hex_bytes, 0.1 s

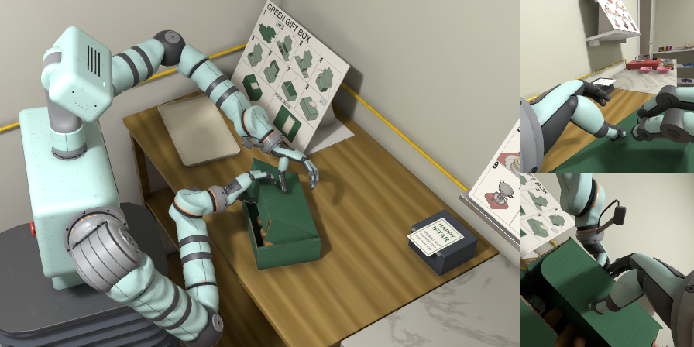R -13 1224 1234, 68 65 33, 58 -76 29, 54, tips 14 6 105, 18 72 105, 3 72 106. L 75 1229 1248, 14 74 -66, -96 25 8, 54, tips 12 -5 105, 17 -72 105, 4 -72 105. Base. Camera 1372, -1 69 73, 100 2 0

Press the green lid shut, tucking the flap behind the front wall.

8067EA81382880E7FB55780080080080080080080080080080181780381D7F280B4E2800800800800800800800800800800800800
